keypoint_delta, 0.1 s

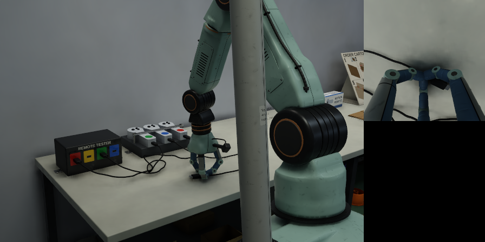R 81 523 1149, 11 99 3, -95 12 -29, 0, tips 0 -6 132, 7 2 133, -7 2 133. Base. Camera 525, 0 29 96, 100 -1 0

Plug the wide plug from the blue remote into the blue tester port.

R500499500529496509471504491t500521479i470484462m530485462 B500500500
